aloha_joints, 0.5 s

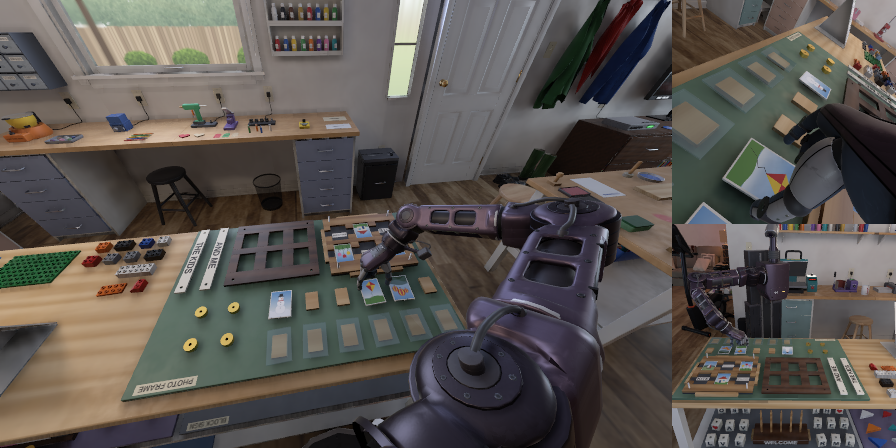R joints 58 93 -84 102 129 -56 -71, 321 -353 54, -18 9 -98, 46 89 0, 43, tips 13 1 104, 13 78 105, 5 36 62, -9 34 55, -18 33 50. Torso joints 637. Base. Camera 115 -57 567, 59 -48 -65, -63 -77 0
[1.017, 1.615, -1.472, 1.776, 2.256, -0.985, -1.240, 0.54, 0.013, 0.001, 0.104, 0.013, 0.078, 0.105, 0.005, 0.036, 0.062, -0.009, 0.034, 0.055, -0.018, 0.033, 0.050, 0.637, 0.000, 0.000, 0.000]

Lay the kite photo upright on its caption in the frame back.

[0.990, 1.583, -1.495, 1.747, 2.268, -0.948, -1.273, 0.54, 0.013, 0.001, 0.104, 0.013, 0.078, 0.105, 0.005, 0.036, 0.061, -0.009, 0.034, 0.055, -0.018, 0.033, 0.050, 0.637, 0.000, 0.000, 0.000]
